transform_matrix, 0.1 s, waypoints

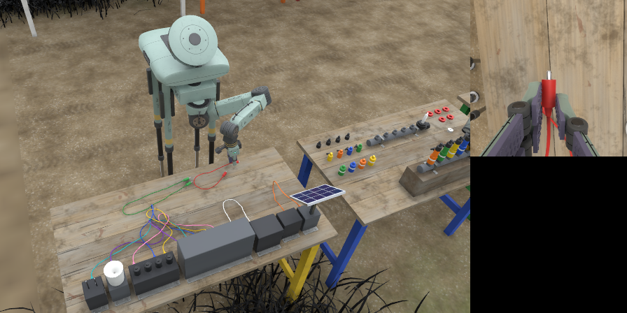R 553 69 945, -4 19 -98, 100 -7 -6, 13. Base. Camera 1795 -621 2399, -62 35 -71, 42 90 7
matrix: 0.075 0.996 -0.044 0.553 0.980 -0.066 0.187 0.069 0.183 -0.057 -0.981 0.945; gripper: 0.013
base: 0.000 0.000 0.000

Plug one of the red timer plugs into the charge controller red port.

matrix: 0.349 0.937 0.021 0.598 0.917 -0.346 0.199 0.084 0.193 -0.051 -0.980 0.954; gripper: 0.000
base: 0.000 0.000 -0.001
